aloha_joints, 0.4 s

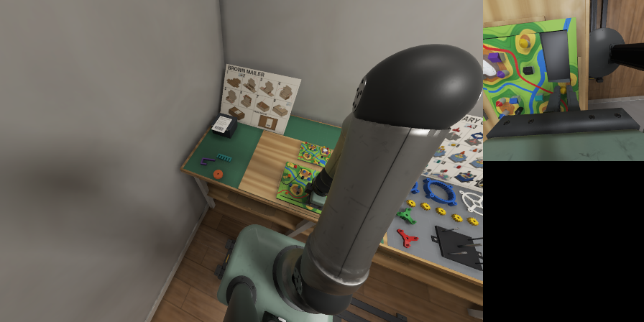R joints -24 24 -28 146 43 16 47, 329 -10 47, 0 0 -100, -100 1 0, 12. Torso joints 526. Base. Camera -2 176 724, 51 20 -84, 37 -93 0
[-0.415, 0.426, -0.481, 2.550, 0.754, 0.282, 0.821, 0.11, 0.526, 0.000, 0.000, 0.000]

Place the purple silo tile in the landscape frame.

[-0.438, 0.415, -0.506, 2.551, 0.736, 0.294, 0.838, 0.24, 0.526, 0.000, 0.000, 0.000]
